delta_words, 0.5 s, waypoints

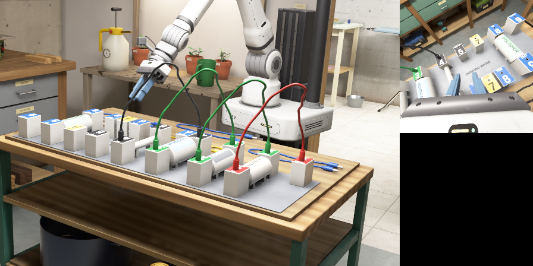R -169 394 1730, -47 75 -46, -57 14 81, 28. Base. Camera 1424, 2 28 96, 100 -6 0

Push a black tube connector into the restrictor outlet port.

R right 1 up 5 away 93 tipaway 4 cw 27 tipright 22 B500500500
